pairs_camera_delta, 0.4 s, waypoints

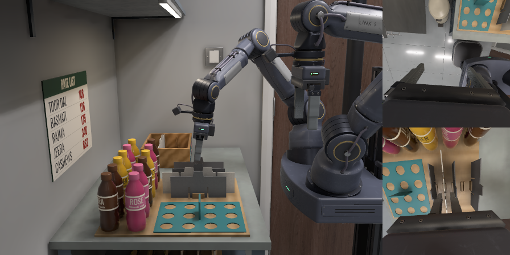R 21 95 1230, -12 97 23, 3 -23 97, 19. L 261 -21 841, 2 97 23, 5 -23 97, 110. Base. Camera 510, -2 -97 -23

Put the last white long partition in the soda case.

R: position x=+3 y=+17 z=-4 rotation rx=-0.3 ry=-0.2 rz=-0.2 | L: position x=+0 y=+0 z=+0 rotation rx=+0.0 ry=+0.0 rz=+0.1 | base forward=+0 left=+0 turn_left=+0.0
